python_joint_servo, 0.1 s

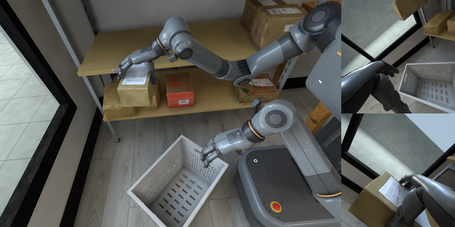R joints 36 19 -7 100 7 -81 22, 700 -234 790, 28 -2 -96, 96 -5 28, 96, tips 17 -13 121, 30 115 117, 6 111 122, -19 112 118. L joints 11 16 -49 130 -11 -102 51, 434 35 648, 0 0 -100, -100 0 0, 96, tips 17 13 122, 29 -106 123, 6 -107 125, -18 -107 121. Torso joints 388. Camera 589 321 1176, 0 -68 -73, -100 7 -7
right.servo_j([0.635, 0.331, -0.125, 1.737, 0.126, -1.417, 0.382])
right.gripper.move(0.096)
right.move_thumb(0.017, -0.013, 0.121)
right.move_index(0.030, 0.115, 0.117)
right.move_middle(0.006, 0.111, 0.122)
right.move_ring(-0.019, 0.112, 0.118)
left.servo_j([0.190, 0.286, -0.853, 2.265, -0.195, -1.773, 0.888])
left.gripper.move(0.096)
left.move_thumb(0.017, 0.013, 0.122)
left.move_index(0.029, -0.106, 0.123)
left.move_middle(0.006, -0.107, 0.125)
left.move_ring(-0.018, -0.107, 0.121)
torso.move(0.388)

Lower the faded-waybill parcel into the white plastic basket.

right.servo_j([0.568, 0.301, -0.173, 1.779, 0.187, -1.363, 0.308])
right.gripper.move(0.095)
right.move_thumb(0.017, 0.003, 0.124)
right.move_index(0.033, 0.111, 0.119)
right.move_middle(0.005, 0.105, 0.123)
right.move_ring(-0.019, 0.106, 0.120)
left.servo_j([0.190, 0.286, -0.854, 2.266, -0.196, -1.772, 0.889])
